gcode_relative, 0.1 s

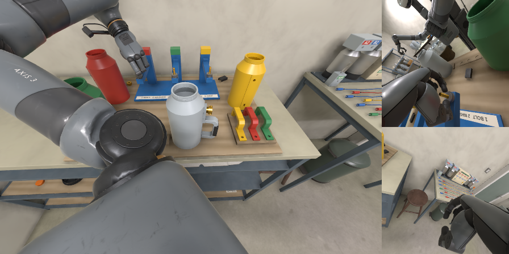R 587 -345 281, 0 -1 -100, 91 41 0, 7, tips 17 30 107, 25 63 109, 6 44 75, -13 40 66. L 230 573 161, 19 -1 -98, 0 100 -1, 8, tips 18 -28 108, 25 -61 109, 6 -44 68, -13 -41 60. Base. Head 53 50. Camera 96 62 420, 38 52 -76, 80 -60 0

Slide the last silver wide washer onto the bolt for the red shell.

T1 G91 G1 X0.0 Y0.0 Z0.0 A0.0 B0.0 C0.0 S6.9
T2 G91 G1 X0.0 Y0.0 Z0.0 A0.0 B0.0 C0.0 S4.5
